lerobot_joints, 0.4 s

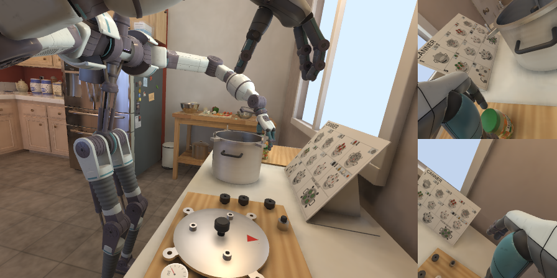R joints 67 64 -34 102 68 -85 20, 688 -436 1268, -1 0 -100, 99 12 -1, 119, tips 21 -14 152, 34 129 154, 9 130 155. L joints 102 45 -120 89 100 -25 -21, 754 205 946, 10 7 -99, -57 82 0, 36, tips 21 -19 153, 21 -96 155, 9 -55 93. Torso joints 561. Base. Camera 646 -895 1213, -18 96 -24, 98 20 8
{"right_j1.pos": 67.5, "right_j2.pos": 63.7, "right_j3.pos": -33.9, "right_j4.pos": 102.1, "right_j5.pos": 68.2, "right_j6.pos": -85.2, "right_j7.pos": 20.0, "right_grip.pos": 100, "right_thumb_x.pos": 21.4, "right_thumb_y.pos": -13.7, "right_thumb_z.pos": 151.9, "right_index_x.pos": 34.0, "right_index_y.pos": 129.4, "right_index_z.pos": 153.7, "right_middle_x.pos": 8.9, "right_middle_y.pos": 130.3, "right_middle_z.pos": 154.5, "left_j1.pos": 101.8, "left_j2.pos": 45.3, "left_j3.pos": -120.3, "left_j4.pos": 88.5, "left_j5.pos": 100.2, "left_j6.pos": -24.9, "left_j7.pos": -21.3, "left_grip.pos": 30, "left_thumb_x.pos": 21.0, "left_thumb_y.pos": -19.1, "left_thumb_z.pos": 153.5, "left_index_x.pos": 21.4, "left_index_y.pos": -96.4, "left_index_z.pos": 154.9, "left_middle_x.pos": 8.9, "left_middle_y.pos": -54.7, "left_middle_z.pos": 92.5, "t1.pos": 560.9, "forward.pos": 0.0, "left.pos": 0.0, "turn_left.pos": 0.0}

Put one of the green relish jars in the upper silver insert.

{"right_j1.pos": 67.4, "right_j2.pos": 63.7, "right_j3.pos": -33.9, "right_j4.pos": 102.1, "right_j5.pos": 68.2, "right_j6.pos": -85.2, "right_j7.pos": 20.0, "right_grip.pos": 100, "right_thumb_x.pos": 21.2, "right_thumb_y.pos": -13.5, "right_thumb_z.pos": 151.9, "right_index_x.pos": 34.0, "right_index_y.pos": 129.4, "right_index_z.pos": 153.7, "right_middle_x.pos": 8.3, "right_middle_y.pos": 130.3, "right_middle_z.pos": 154.5, "left_j1.pos": 101.7, "left_j2.pos": 45.2, "left_j3.pos": -120.5, "left_j4.pos": 88.4, "left_j5.pos": 100.2, "left_j6.pos": -24.6, "left_j7.pos": -21.3, "left_grip.pos": 24, "left_thumb_x.pos": 21.0, "left_thumb_y.pos": -25.1, "left_thumb_z.pos": 153.5, "left_index_x.pos": 21.4, "left_index_y.pos": -90.4, "left_index_z.pos": 154.9, "left_middle_x.pos": 8.9, "left_middle_y.pos": -54.6, "left_middle_z.pos": 92.1, "t1.pos": 560.9, "forward.pos": -0.2, "left.pos": -0.1, "turn_left.pos": 0.0}
